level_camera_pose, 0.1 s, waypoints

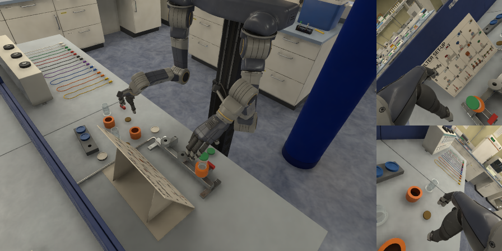R -286 782 967, 0 100 0, -74 0 67, 79, tips 15 -2 125, 24 91 125, 6 94 125, -10 40 66, -21 39 60. L 79 602 537, 0 100 0, 88 0 48, 96, tips 15 12 123, 21 -106 124, 4 -106 125, -13 -107 122, -28 -104 102. Base. Camera 895, 3 68 73, 100 -4 0
R428696492500600500426500567079t500500500i500500500m500500500r500500500l500500500 L520651384500600500588500548096t500500500i500500500m500500500r500500500l500500500 B500500500

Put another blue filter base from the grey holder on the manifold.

R412695480500600500412500547067t500508500i500497500m500494500l500500499
